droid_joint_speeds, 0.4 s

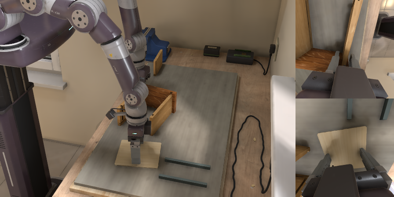R joints 5 67 23 66 0 23 -16, 508 -230 47, 1 0 -100, 19 -98 0, 94. L joints -22 55 21 91 -5 13 -75, 422 49 94, 1 2 -100, -98 20 -1, 34. Torso joints 934. Base. Camera 798 -1126 846, -23 81 -53, 96 27 -1

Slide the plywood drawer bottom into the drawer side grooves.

[0.01, -0.12, 0.11, 0.16, 0.02, -0.15, -0.71, 0.00, 0.00, 0.00, 0.00, 0.00, 0.00, 0.00, 0.00, 0.63, 0.000, 0.000, 0.000, 0.000]
